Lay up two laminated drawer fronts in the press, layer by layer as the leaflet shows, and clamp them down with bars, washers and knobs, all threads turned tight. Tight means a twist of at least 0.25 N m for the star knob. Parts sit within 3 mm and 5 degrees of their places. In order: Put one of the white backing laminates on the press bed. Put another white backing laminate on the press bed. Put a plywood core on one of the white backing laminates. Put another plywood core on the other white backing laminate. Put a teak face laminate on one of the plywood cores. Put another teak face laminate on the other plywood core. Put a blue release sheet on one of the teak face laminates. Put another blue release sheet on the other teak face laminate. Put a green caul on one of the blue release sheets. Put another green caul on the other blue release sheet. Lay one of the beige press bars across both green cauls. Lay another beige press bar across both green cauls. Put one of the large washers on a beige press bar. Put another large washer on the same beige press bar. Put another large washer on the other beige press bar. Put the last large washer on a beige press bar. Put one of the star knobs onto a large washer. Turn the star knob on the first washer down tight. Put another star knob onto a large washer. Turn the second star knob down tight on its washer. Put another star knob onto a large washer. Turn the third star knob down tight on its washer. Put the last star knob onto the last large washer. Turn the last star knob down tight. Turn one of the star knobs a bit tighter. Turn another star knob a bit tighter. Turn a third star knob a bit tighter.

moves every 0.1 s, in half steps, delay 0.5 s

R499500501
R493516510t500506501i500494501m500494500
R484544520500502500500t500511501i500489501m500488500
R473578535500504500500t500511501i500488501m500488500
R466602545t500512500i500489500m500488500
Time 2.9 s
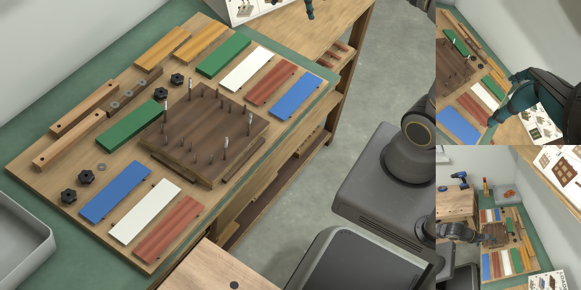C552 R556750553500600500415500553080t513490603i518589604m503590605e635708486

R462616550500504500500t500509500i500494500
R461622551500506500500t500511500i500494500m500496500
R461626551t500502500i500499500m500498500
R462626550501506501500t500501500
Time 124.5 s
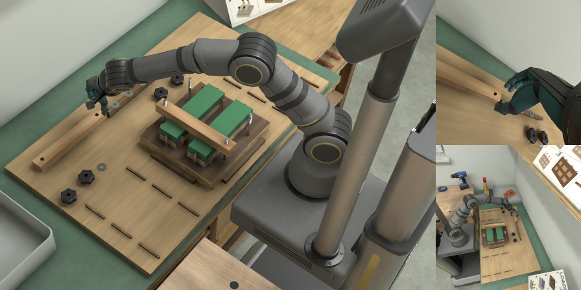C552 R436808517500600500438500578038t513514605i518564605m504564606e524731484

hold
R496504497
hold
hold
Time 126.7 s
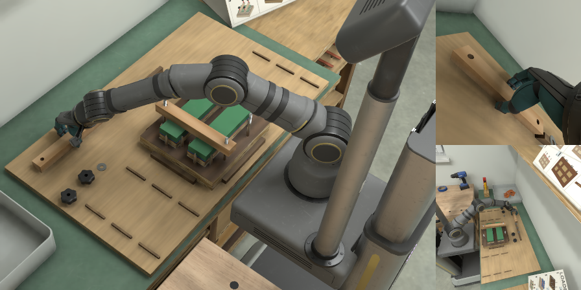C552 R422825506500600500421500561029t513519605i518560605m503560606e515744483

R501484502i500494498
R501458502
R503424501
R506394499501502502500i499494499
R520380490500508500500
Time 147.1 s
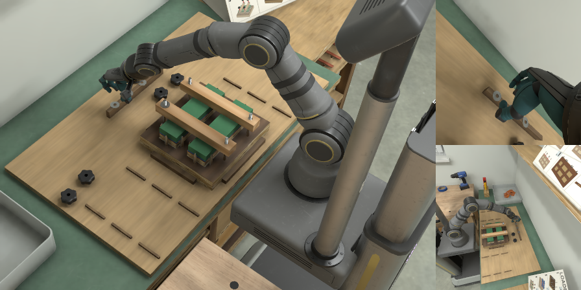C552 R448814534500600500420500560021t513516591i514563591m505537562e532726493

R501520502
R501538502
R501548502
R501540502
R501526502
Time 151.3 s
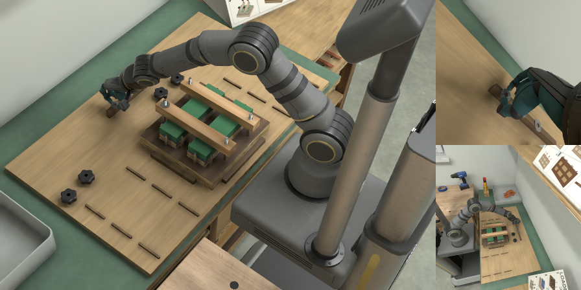C552 R448821534500600501421500561010t514523591i515554592m505537555e529729493

R581430452499550498500
R581432452499552498500
R581436452499552498500
R581442452502552499500
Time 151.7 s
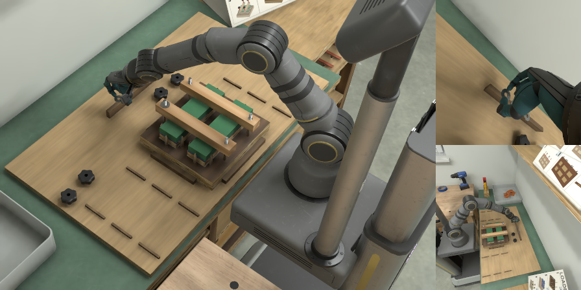C552 R455810529500600501431499573010t515523591i515554592m505537556e535721483

R581458452501550497500
R581472452501550497500
R580488453499552498500
R580494453499552498500
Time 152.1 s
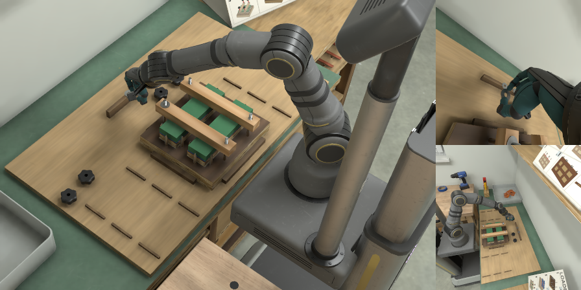C552 R468799521499600500454500589010t515523591i515554592m505537556e547714475

R580498453500552500500
R581498452499550498500
R581500452499550498500
R581500452499550498500
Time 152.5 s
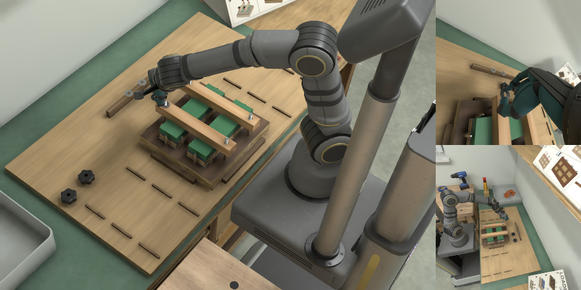C552 R480793514500600500478499597010t515523591i515554592m505537556e557710474

R581500452501552497500
R581500452501552497500
R579500452499552498500
R577500452499550498500
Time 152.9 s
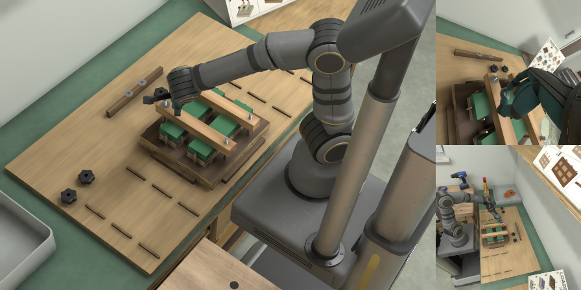C552 R493793506499600500506500600010t515523591i515554592m505537556e564709474

R572502457499546498500
R563506464499540498500
R543506474499528498500
R526504485
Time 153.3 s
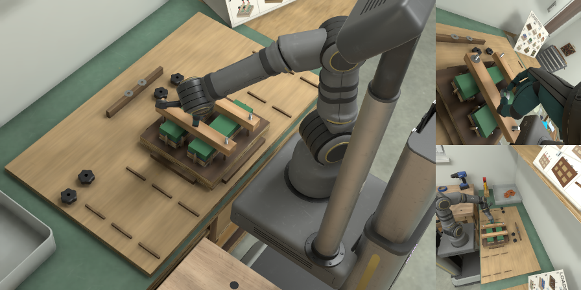C552 R506793498499600501534500594010t515523591i515554592m505537556e569708476

R513502494499508498500
hold
hold
hold
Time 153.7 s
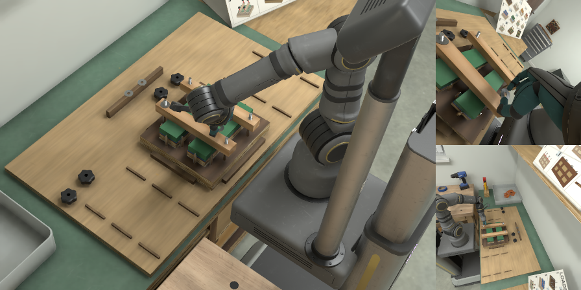C552 R517794491500600501556500583010t515523591i515554592m505537556e573708477

R501508502
R501516502
R501522502i500497499m500500501
R501522502
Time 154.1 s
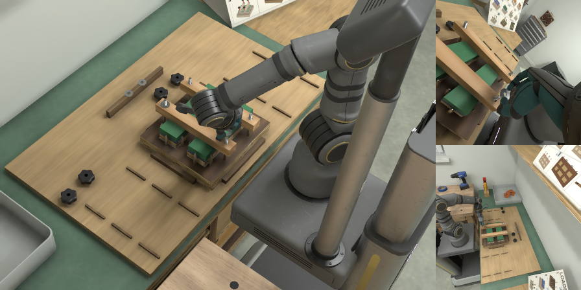C552 R520794490500600500561500579010t515523591i515554592m505537556e573708477

R501520502
R501516502
R499512503
R499512503
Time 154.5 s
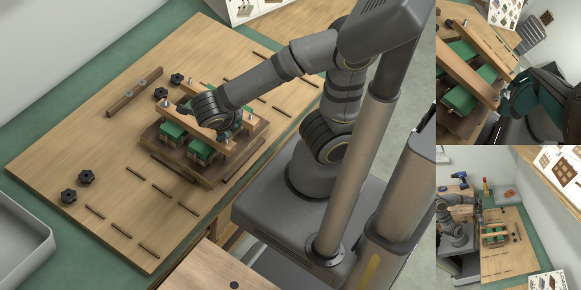C552 R520796490500600500561499579010t515523591i515554592m505537557e572708476

R499514503
R501516502
R501518502
R501518502
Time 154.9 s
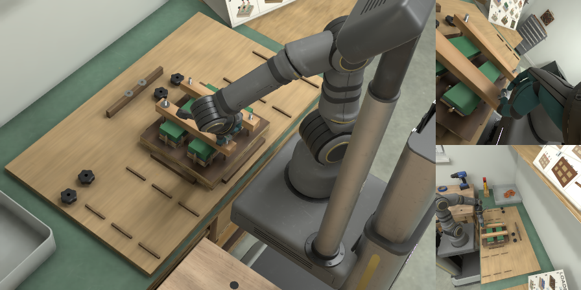C552 R520799490500600500561500580010t515523591i515554592m505537557e570708475

R501514502
hold
hold
hold
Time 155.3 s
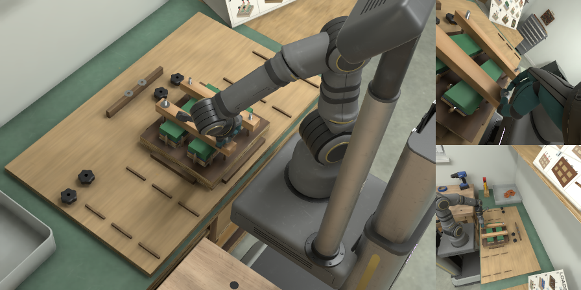C552 R520802490500600500561500579010t515523591i515554592m505537557e568708475

R498500501t499501499i500498499
Rt499500500i500499500
R499498503t500499500i500501500
R499492503t500498500i500502500
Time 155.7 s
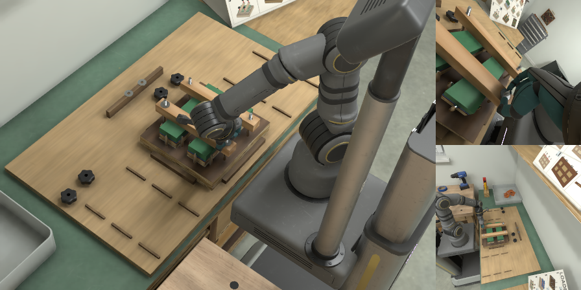C552 R520803490500600500561500579010t515523591i515554592m505537557e567708474

R499462503t500497500i500503500
R491434509t499493500i499508500m500500502
R463430534t499495500m500500503
R430446562m500500504
R405470583500500500500
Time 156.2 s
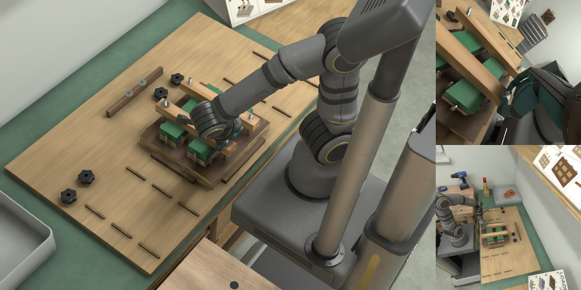C552 R520803490500600500561500579011t514522591i515555592m505537557e568708474

R393486594m500500502
R390494598
R388498599
R388500599
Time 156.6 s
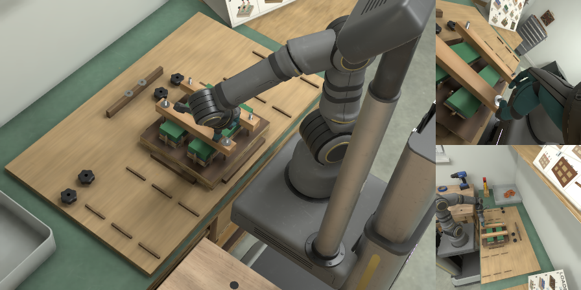C552 R515793494500600500561500579020t513516591i514562592m505536560e569708475

R388506599
R392520597
R395540593501498502500
R401560588
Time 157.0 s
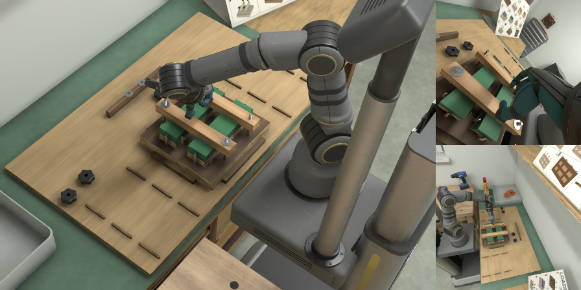C552 R498791509501600500561500579021t513516591i514563592m505536562e553711473

R404574584
R406582581
R410584579
R422580568
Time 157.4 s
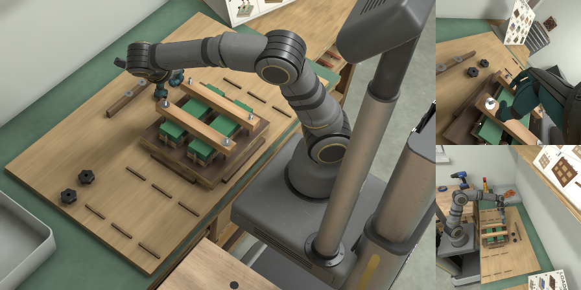C552 R480793524501600500561500579021t513516591i514563592m505536562e535720475

R438572556
R460552536
R477532521
hold
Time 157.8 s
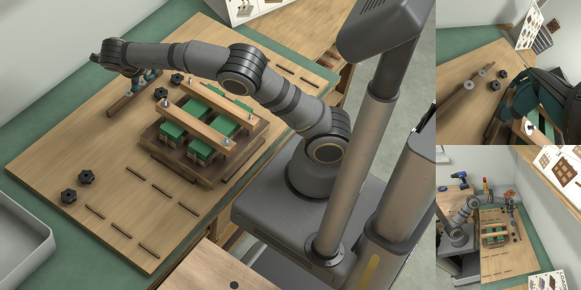C552 R464805537501600500561499580021t513516591i514563592m505536562e519738483

R497506504
hold
hold
hold
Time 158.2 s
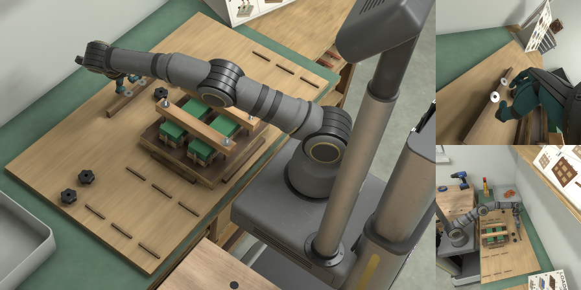C552 R456815545501600500560500580021t513516591i514563592m505536562e513754490

R503518501
R504536500
R504544500
R502536499
R502522499
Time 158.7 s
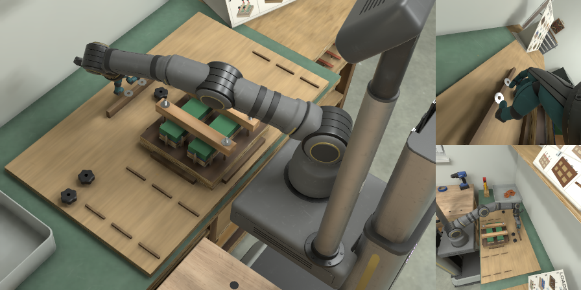C552 R455816545500600500560500580021t513516591i514563592m505536562e512755491

hold
R501504502
hold
hold
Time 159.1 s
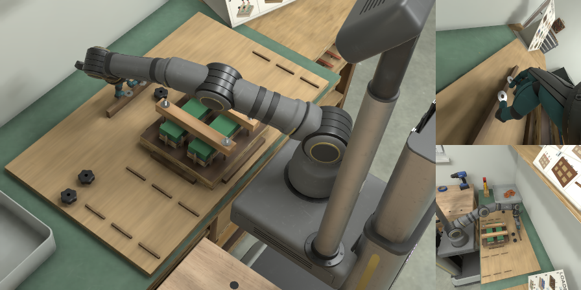C552 R456821545500600500560500580021t513516591i514563592m505536562e512757491

hold
Rt501506500i500495501
Rt501511500i501490501
Rt500502500i500498500
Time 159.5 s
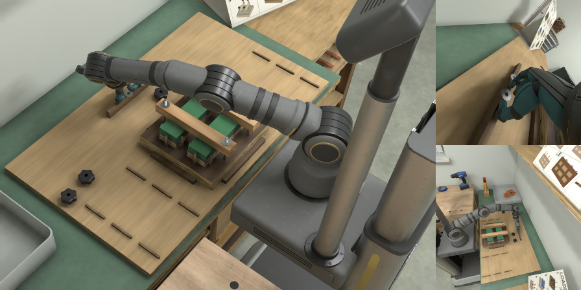C552 R456823545500600500560500580020t513516591i514562591m505536562e512757490

Rt500503499i500498499m500500497
Rt500501499i500499499
hold
Ri500498500m500500497
Rt501502500i501497500
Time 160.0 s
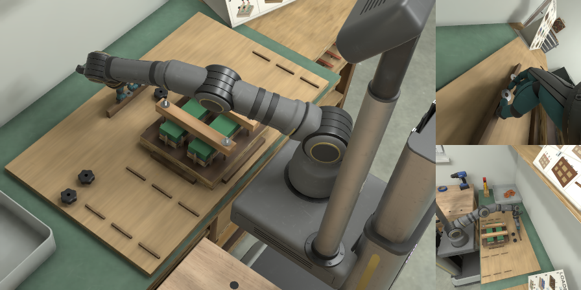C552 R456823545500600500560500580010t514523591i514556591m505536562e512758491

Rm500500497
Rt501503499m500500497
hold
Ri500497499m500501498
hold
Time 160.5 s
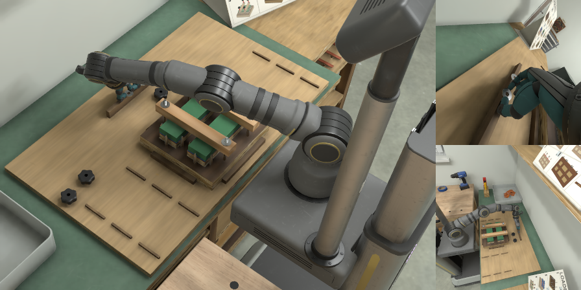C552 R456823545500600500560500580010t514524590i515556590m505537558e512758491

hold
R502492499
R502482499i500498500m500500501
R503466501
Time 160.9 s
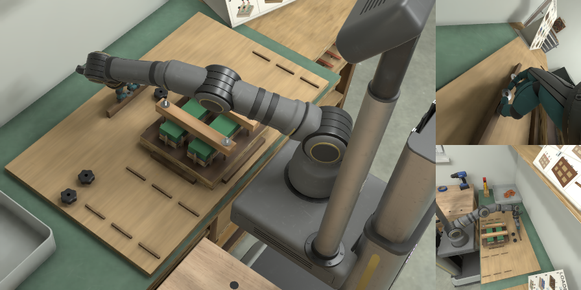C552 R456823545500600500560500580010t514524590i515556591m505537555e512758491

R507450501t500502500
R530434498m500500501
R558422491
R588418487m500499501
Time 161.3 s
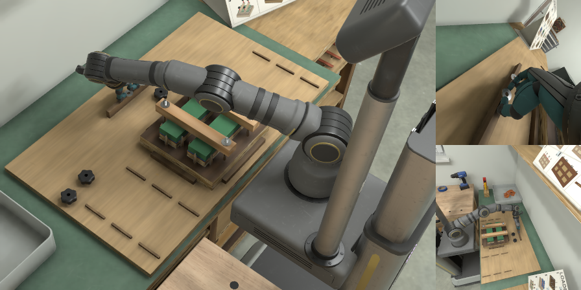C552 R456823545500600500560500580010t515523590i515556591m505538554e512757490

R604420484
R610422483500500500500m500500501
R614424481m500500501
R616428482
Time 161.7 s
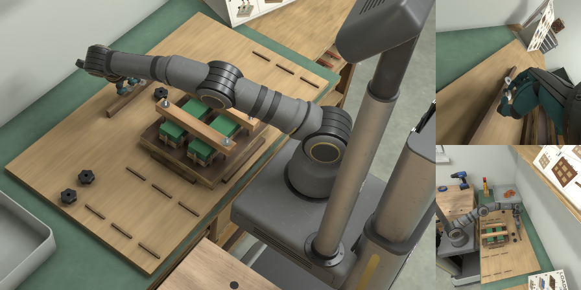C552 R458815545500600500560500580010t515524590i514556591m505537555e515747488

R614438483
R600464486
R577492488
R548508494
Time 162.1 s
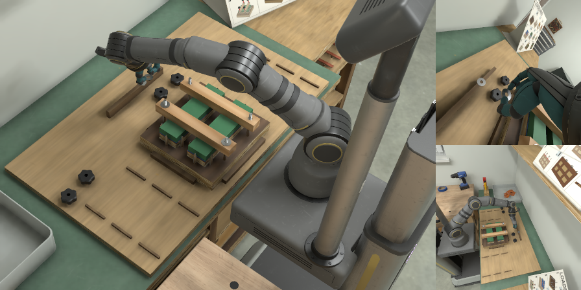C552 R474801542499600500560500580010t515524591i514555591m505537556e527727482

R526510498
R512506501
hold
hold
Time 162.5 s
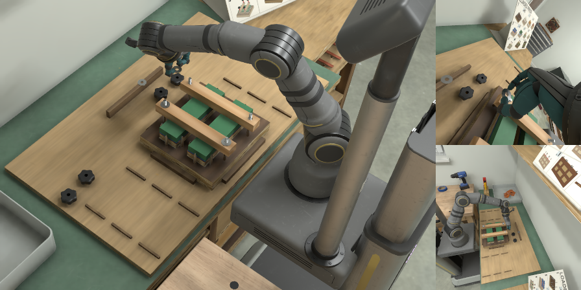C552 R492792539499600500560500580010t515524591i514555591m505537557e542716479

hold
R501508502
R501516502499500498500
R501522502
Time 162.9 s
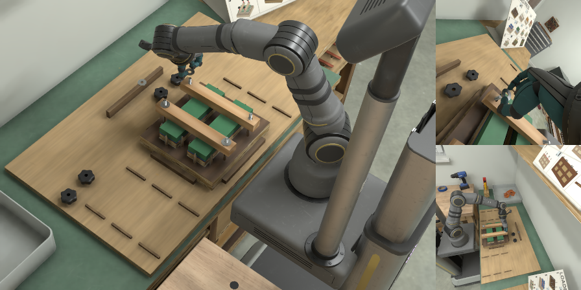C552 R496794538500600500560500580010t515524591i514555591m505537557e544715478

R500524500
R500520500
R500516500
R501512502
R501512502
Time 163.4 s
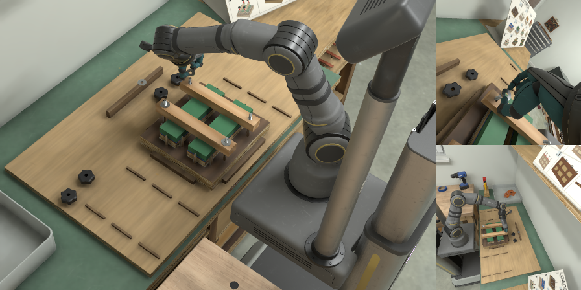C552 R497796538500600500560500580010t515524591i514555591m505537557e543715478

R501514502
R501518502
R501520502
R500520500
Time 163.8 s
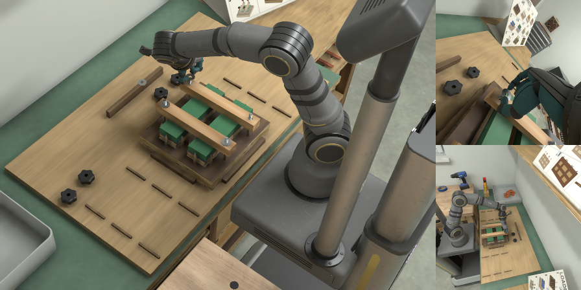C552 R496799538500600500560500580010t515524591i514555591m505537557e542716479

hold
hold
hold
hold
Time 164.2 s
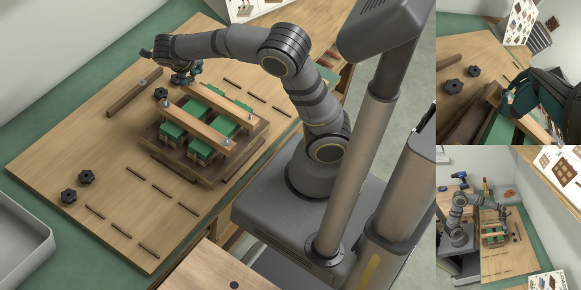C552 R497801538501600500560500580010t515524591i514555591m505537557e541717479

R499500503t499501500
R499498503t499500500i500499500
Rt500499500i500501500
R499494503t501498500i500502500
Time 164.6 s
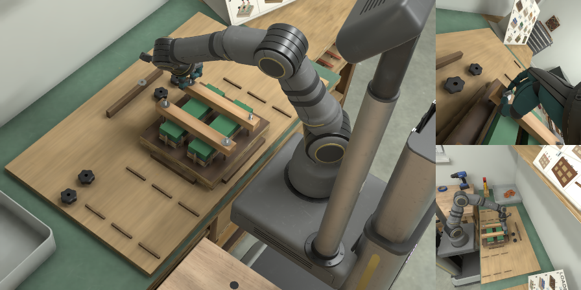C552 R497803538501600500560500580010t515524591i514555591m505537557e540717479

R490482507t500497500i499503500
R476474514t499493501i499506500m500500502
R447486529m500500504
R421508544t500496500m500500504
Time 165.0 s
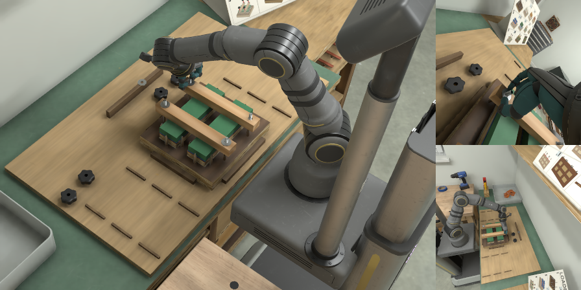C552 R496803538501600500560500580010t514523591i514556591m505537557e540717479

R403530553i500502500m500500503
R398544556m500500502
R400552555
R403556553
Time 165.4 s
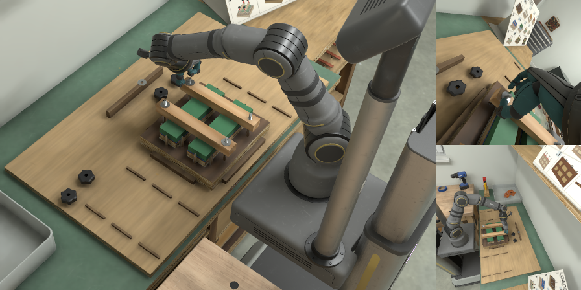C552 R493800540500600500560500580018t514518591i514561591m505537559e538718479

R418556546
R437552536
R460538522
R478524513
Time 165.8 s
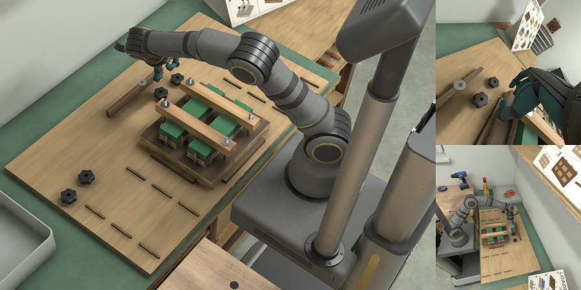C552 R477806549501600500560499580020t514516591i514563591m505537562e524732485

hold
hold
hold
hold
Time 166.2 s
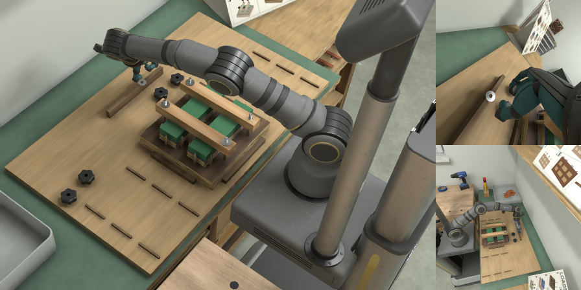C552 R465814555501600500560500580020t514516591i514563591m505537562e516747492

R500518500501500502500
R500536500
R500544500499500503500
R502538499
hold
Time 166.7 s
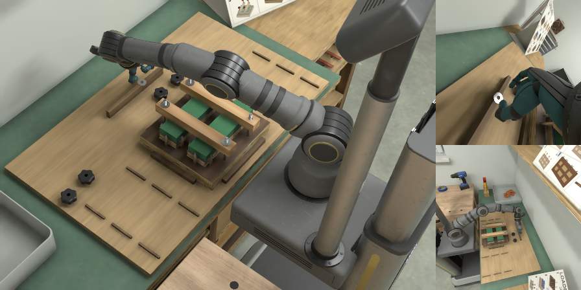C552 R464816556501600500560500580020t514516591i514563591m505537562e515750493

R502510499
hold
hold
Rt500505500i500495501
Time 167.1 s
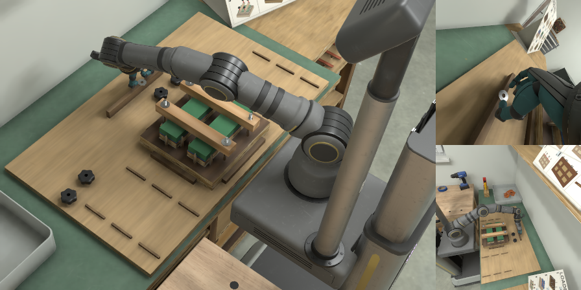C552 R464822555499600500560500580020t514516591i514563591m505537562e514752493

R500502500500500500500i501489501
hold
Ri500495500
Ri500498500
Rt500497500
R501502502t500499499i501496499m500500499
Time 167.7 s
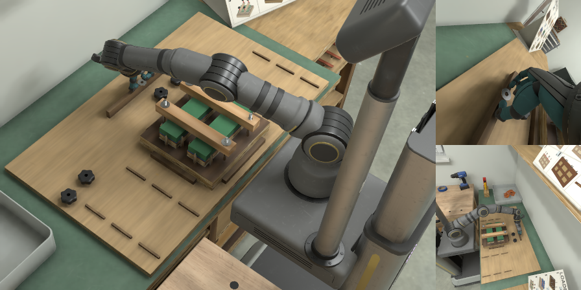C552 R464823555499600500560501580018t514518591i514561591m505537562e514752493

Rt500502499i501495499m500500497
hold
Rm500500497
Rm500500497
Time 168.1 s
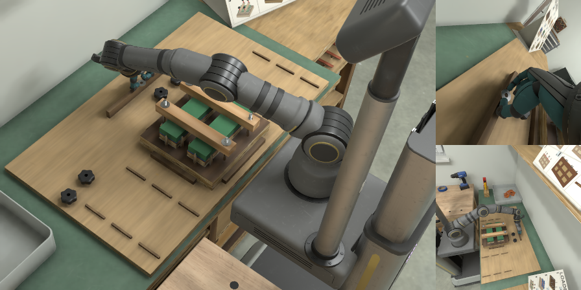C552 R464823555499600500560500580011t514521591i515554591m505537562e514752493

hold
Rm500500497
hold
hold
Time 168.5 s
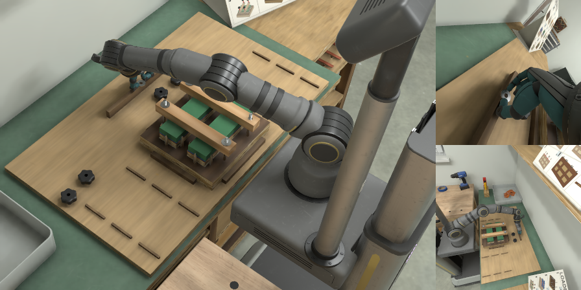C552 R464823555499600500560501580011t514521591i515552592m505537559e514752493

hold
R501494502m500501499
R501484502
R504466500500496500500t500501498
R509452496500490500500t500501499m500500501
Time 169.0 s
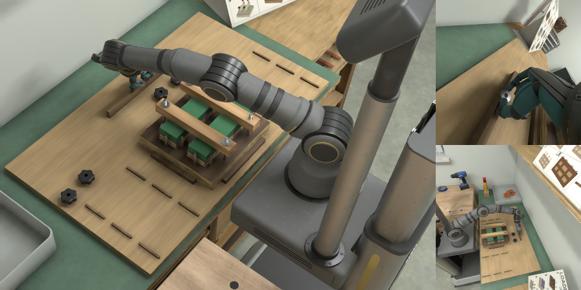C552 R464823555499600500560501580011t514521591i515553592m505537555e514752493

R520448490500476500500
R529452483500464500500t500501499m500499502
R537458479500454500500i500497498
R541462475500452500500
R540466473500450500500
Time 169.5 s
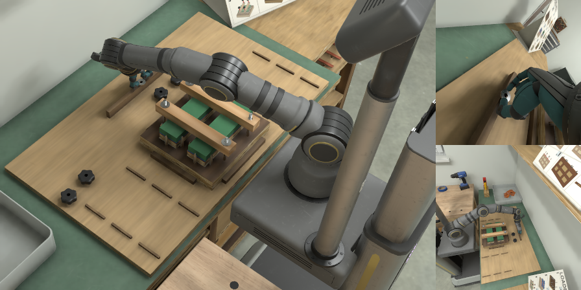C552 R464820555499600500559501580011t514521591i515553592m505538554e515749492

R540466473500450500500
R541466475500450500500
R539466476499450498500
R539466476499452498500
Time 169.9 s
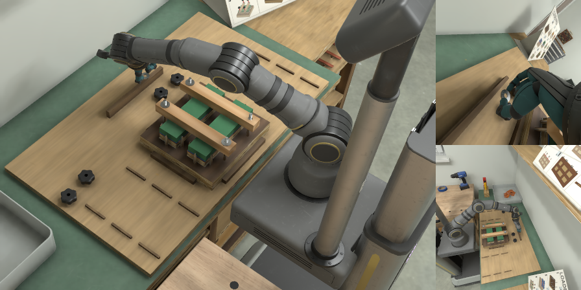C552 R469811552499600500539500592011t514521591i515552592m505537556e522734487

R539466476499452498500
R539464476500452500500
R541464475500450500500
R539464476500450500500
